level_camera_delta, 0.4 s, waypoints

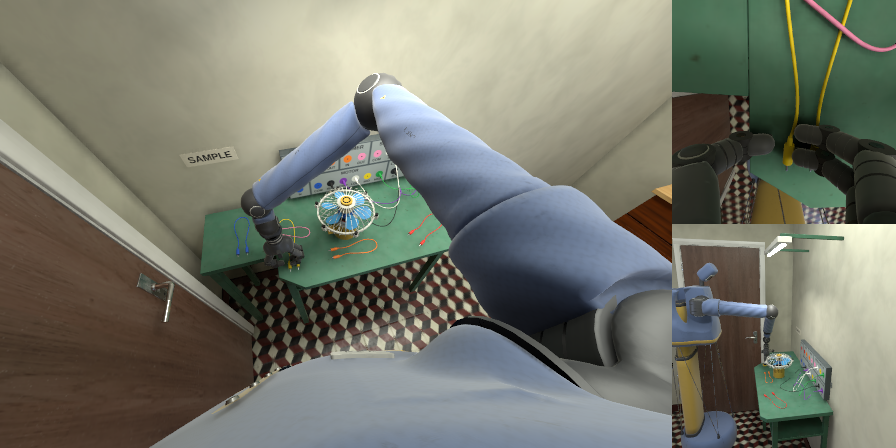R -203 850 439, 8 100 -2, 96 -7 28, 21, tips 0 -23 158, 15 21 160, -15 21 159. Base. Head -12 53. Camera 855, 0 80 60, 100 0 0

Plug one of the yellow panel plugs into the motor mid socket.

R486504495498500508501t500500500i500501500m500501501 B500500500
